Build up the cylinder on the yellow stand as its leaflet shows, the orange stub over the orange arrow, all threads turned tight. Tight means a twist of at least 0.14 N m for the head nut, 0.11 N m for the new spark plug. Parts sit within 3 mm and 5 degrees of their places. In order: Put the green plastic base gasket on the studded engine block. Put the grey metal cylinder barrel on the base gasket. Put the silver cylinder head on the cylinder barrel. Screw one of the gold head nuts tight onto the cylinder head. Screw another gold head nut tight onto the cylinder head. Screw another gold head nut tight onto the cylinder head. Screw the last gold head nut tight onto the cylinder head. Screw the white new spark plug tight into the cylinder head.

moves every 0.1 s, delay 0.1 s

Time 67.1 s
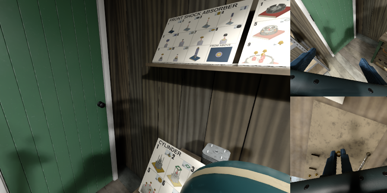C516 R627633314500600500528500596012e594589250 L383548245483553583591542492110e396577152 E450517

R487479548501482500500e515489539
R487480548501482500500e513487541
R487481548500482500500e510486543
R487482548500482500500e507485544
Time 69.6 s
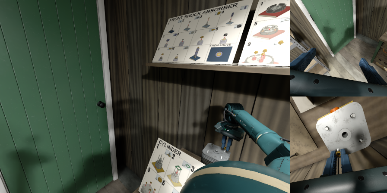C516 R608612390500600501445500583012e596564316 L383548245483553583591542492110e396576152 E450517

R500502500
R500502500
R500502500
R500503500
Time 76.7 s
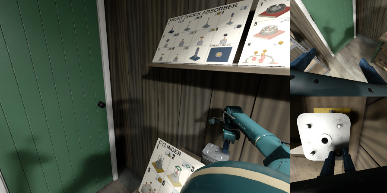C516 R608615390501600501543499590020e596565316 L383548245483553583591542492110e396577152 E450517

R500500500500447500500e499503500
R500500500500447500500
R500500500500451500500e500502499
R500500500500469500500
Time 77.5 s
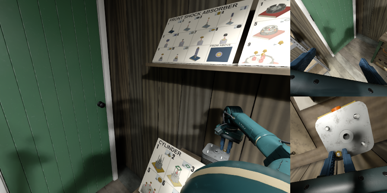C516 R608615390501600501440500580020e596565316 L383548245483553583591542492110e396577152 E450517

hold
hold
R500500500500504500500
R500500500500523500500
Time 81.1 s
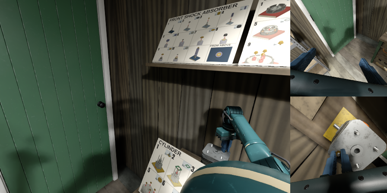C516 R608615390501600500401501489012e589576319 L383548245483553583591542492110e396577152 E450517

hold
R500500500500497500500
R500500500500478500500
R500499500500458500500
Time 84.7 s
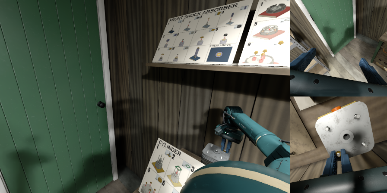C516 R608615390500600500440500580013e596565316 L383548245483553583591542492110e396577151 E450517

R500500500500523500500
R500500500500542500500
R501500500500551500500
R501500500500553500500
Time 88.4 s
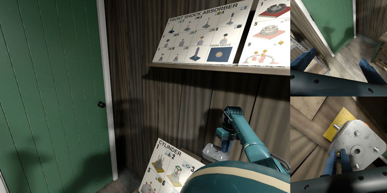C516 R608616390501600500401501488012e589577319 L383548245483553583591542492110e396577151 E450517

R501499500500500500508
R500499500
hold
R500500500500488500500
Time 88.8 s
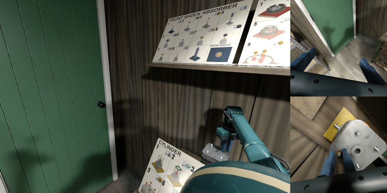C516 R608615390501600500401501489020e589577319 L383548245483553583591542492110e396577152 E450517

R500500500500467500500
R500500500500452500500
R500500500500448500500
R500500500500447500500
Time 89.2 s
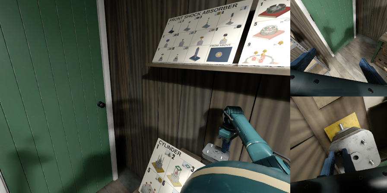C516 R608615390500600500420501439020e590575319 L383548245483553583591542492110e396577152 E450517

R500500500500447500500
R500500500500447500500
R500500500500447500500
R500500500500447500500
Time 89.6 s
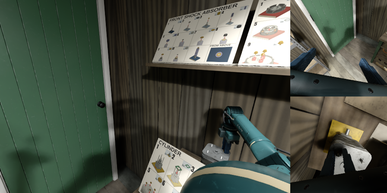C516 R608615390500600501489501401020e593572317 L383548245483553583591542492110e396577152 E450517

R500500500500448500500
R500500500500447500500
R500500500500447500500
R500500500500447500500
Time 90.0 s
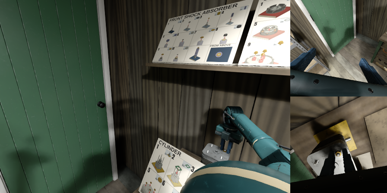C516 R608615390500600500555500417020e594569317 L383548245483553583591542492110e396577152 E450517

R500500500500447500500
R500500500500447500500
R500500500500448500500
R500500500500447500500
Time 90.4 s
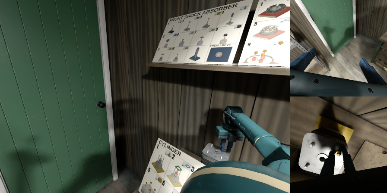C516 R608615390500600500600500493020e596567316 L383548245483553583591542492110e396577152 E450517

R500500500500447500500
R500500500500447500500
R500500500500448500500e500500500
R500500500500447500500e498505501
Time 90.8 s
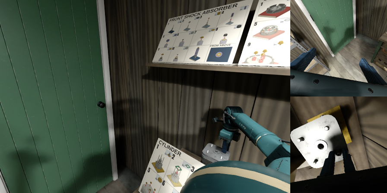C516 R608615390500600500574499567020e596565316 L383548245483553583591542492110e396577152 E450517

R500500499500447500500
R500500499499447500500
R500500500499448500500
R500500501500447500500e498504501
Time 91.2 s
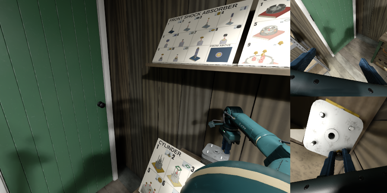C516 R608615390500600500504500600020e596565316 L383548245483553583591542492110e396577152 E450517

R500500500500447500500
R500500500500459500500
R500500500500481500500
hold
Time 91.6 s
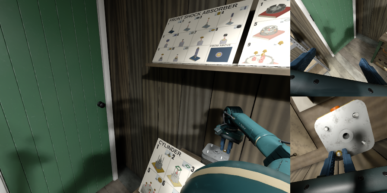C516 R608615390501600500444500583020e596565316 L383548245483553583591542492110e396577151 E450517

R500500500500500500500
R500500500500500500480
hold
hold
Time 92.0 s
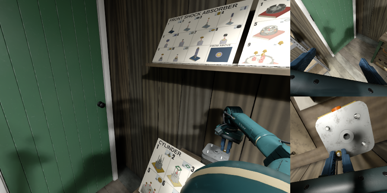C516 R608615390500600501440500580013e596565316 L383548245483553583591542492110e396577151 E450517

hold
R500500499500512500500
R500500499500534500500
R500500499500548500500
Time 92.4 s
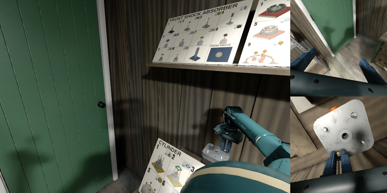C516 R608615390500600501446500584012e596565316 L383548245483553583591542492110e396577151 E450517

R501500499500552500500
R501500499500553500500
R501500499500554500500e496509503
R500500499500553500500
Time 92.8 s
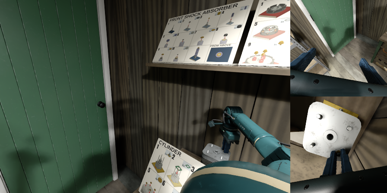C516 R608615390500600500519500598012e596567316 L383548245483553583591542492110e396577151 E450517

R500500499500554500500
R501500499500553500500
R501500499500553500500
R501500499500553500500
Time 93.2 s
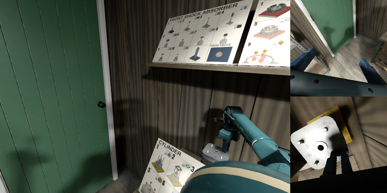C516 R608615390500600500589500545012e594570317 L383548245483553583591542492110e396577151 E450517

R501500499500553500500
R501500499500553500500
R501500499500553500500
R501500499500553500500e494509503
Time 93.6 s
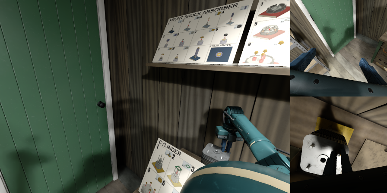C516 R608616390500600501595500467012e593572317 L383548245483553583591542492110e396577151 E450517

R501500499499553500500
R501500499499553500500
R501500499500553500500e500501500
R501500499500553500500
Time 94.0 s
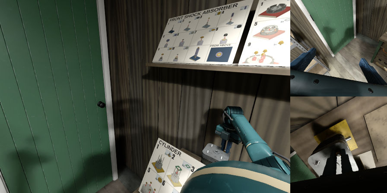C516 R608616390500600500542500409012e590575319 L383548245483553583591542492110e396577151 E450517

R501500499500553500500e502498500
R501500499500553500500
R501500499500552500500e501499500
R501500499500553500500
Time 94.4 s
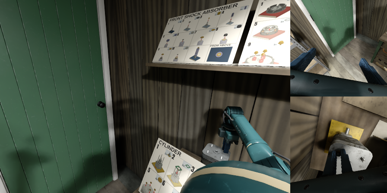C516 R608616390500600501464501407012e590575318 L383548245483553583591542492110e396577151 E450517

R501500499500553500500e501499501
R501500499499553500500
R501500500499553500500
R501500500500541500500
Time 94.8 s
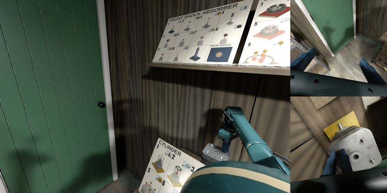C516 R608616390500600501412500453012e590576318 L383548245483553583591542492110e396577151 E450517

R501500500500519500500
R501500499500505500500
hold
hold
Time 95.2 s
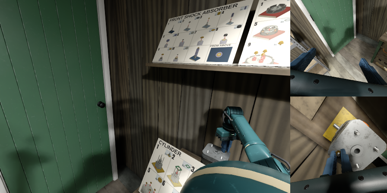C516 R608616390500600501401500489012e589577319 L383548245483553583591542492110e396577151 E450517

R501500500500499500510
R501500500500499499508
hold
hold
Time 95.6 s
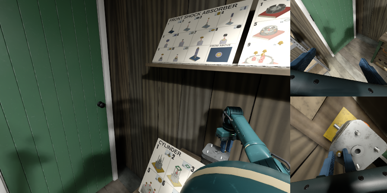C516 R608616390501600501401501489020e589577319 L383548245483553583591542492110e396577152 E450517

R499500500500488500500
R500500500500466500500
R500499500500452500500
R500499500499448500500
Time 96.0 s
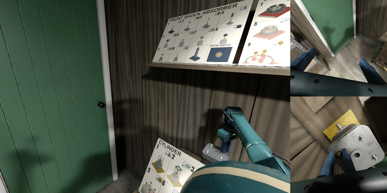C516 R608616390501600501410501456020e590576318 L383548245483553583591542492110e396577151 E450517

R500500500499447500500
R500501500500447500500
R500500500500447500500
R500499500500448500500
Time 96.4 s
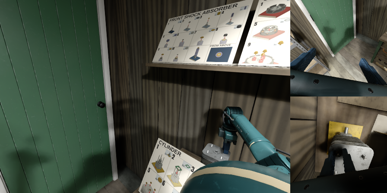C516 R608616390501600500469500405020e592573317 L383548245483553583591542492110e396577151 E450517

R500500500500448500500
R500500500500447500500
R500500500500447500500
R500500500500447500500
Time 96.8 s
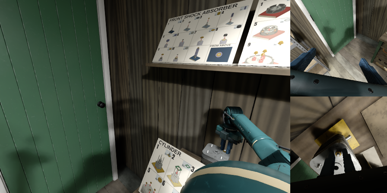C516 R608616390501600500547500412020e594570317 L383548245483553583591542492110e396577151 E450517

R500500500500447500500
R500500500500448500500
R500500500499447500500
R500500500499447500500
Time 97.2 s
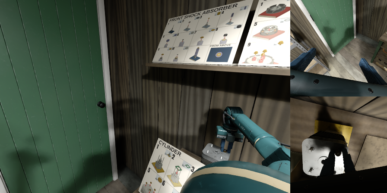C516 R608616390500600500596500473020e595567316 L383548245483553583591542492110e396577151 E450517

R500500500500448500500
R500500500500447500500
R500500500500447501500
R500500500500447500500e499505499
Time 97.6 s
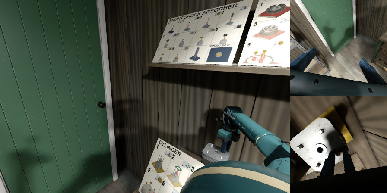C516 R608616390501600500586499551020e596565316 L383548245483553583591542492110e396577152 E450517

R500500500500448500500
R500500500500448500500
R500500500500447500500
R500500500500447500500e498505501
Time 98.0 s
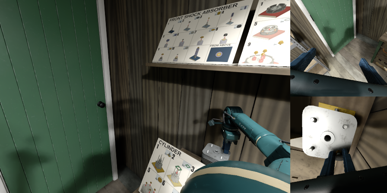C516 R608616390501600501524499597020e596565316 L383548245483553583591542492110e396576151 E450517

R500500500499447500500
R500500500499447500500
R500500500500459500500
R500500500500481500500
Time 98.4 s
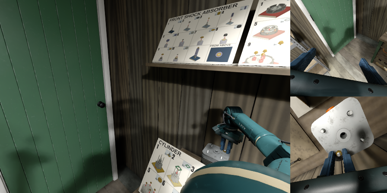C516 R608616390501600500455500589020e596565316 L383548245483553583591542492110e396577151 E450517

R500500500500495500500
R500500500
R500500500500501500480
hold
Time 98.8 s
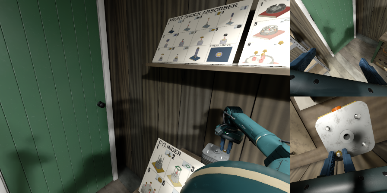C516 R608616390500600500440500580020e596565316 L383548245483553583591542492110e396577151 E450517

R500500500500500500500
hold
R501500499500512500500
R501500499500532500500
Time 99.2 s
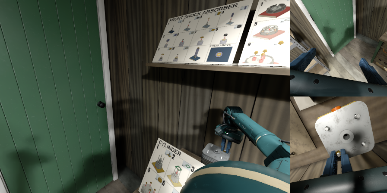C516 R608616390500600500440500580012e596565316 L383548245483553583591542492110e396577151 E450517

R500500499500546500500
R500500499500550500500
R501500499500550500500
R501500499500551500500
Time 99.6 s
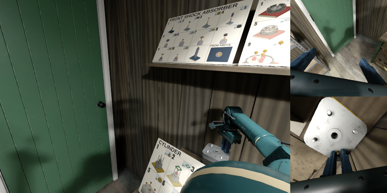C516 R608616390500600500506500600012e596566316 L383548245483553583591542492110e396577151 E450517

R501500499500551500500
R501500499500551500500e496509501
R501500499500551500500
R501500499500551500500
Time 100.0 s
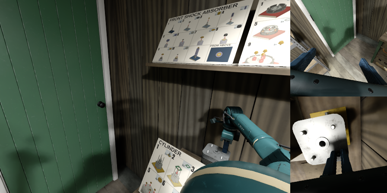C516 R608616390500600500574500568012e595568316 L383548245483553583591542492110e396577151 E450517

R501500499500552500500
R501500499500551500500
R501500499500551500500
R501500499500550500500
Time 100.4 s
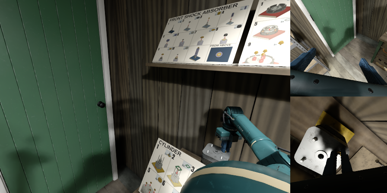C516 R608616390500600501600500497012e593571317 L383548245483553583591542492110e396577151 E450517

R501500499500551500500
R501500499499551500500
R500500499499551500500e494507503
R501500499500550500500
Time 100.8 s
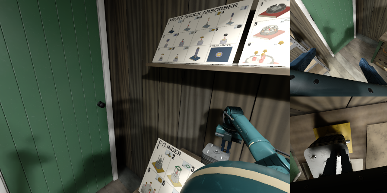C516 R608616390500600500569500428012e592573318 L383548245483553583591542492110e396577151 E450517

R501500499500550500500
R501500499500550500500e499502500
R500500499500539500500
R500500499500519500500
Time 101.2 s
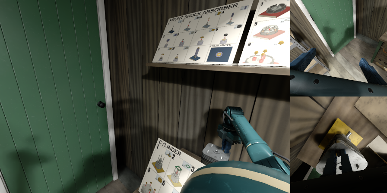C516 R608616390500600501502501400012e590576318 L383548245483553583591542492110e396577151 E450517

hold
hold
R500500499500522500500e503497499
R500500499500542500500
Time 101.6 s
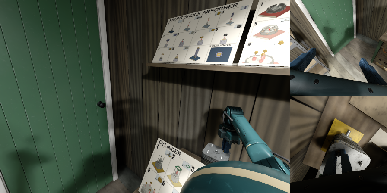C516 R608616390500600501492501400012e590576318 L383548245483553583591542492110e396577151 E450517

R501500499500531500500
hold
hold
R500500500499500500500
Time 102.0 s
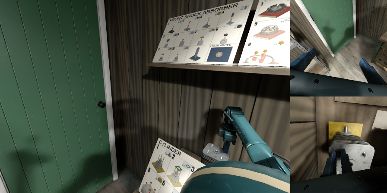C516 R608616390500600501453501412012e590576318 L383548245483553583591542492110e396577151 E450517

hold
hold
R501500499500523500500e502499499
R501500499500542500500
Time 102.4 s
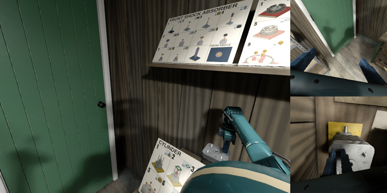C516 R608616390500600500448500414012e590576319 L383548245483553583591542492110e396577151 E450517

R501500499500531500500
hold
R500500500
hold
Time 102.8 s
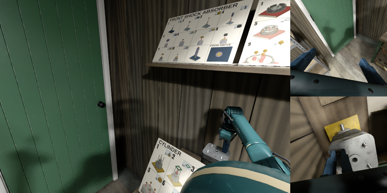C516 R608616390500600500422500438012e590576318 L383548245483553583591542492110e396576151 E450517

R500500500500504500500
R501500500500517500500
R501500500500529500500
R500500500500523499500
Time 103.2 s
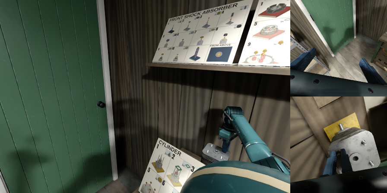C516 R608616390500600500413500451013e590576319 L383548245483553583591542492110e396576152 E450517

hold
hold
hold
R500500500500501500510
R500500500500501500507
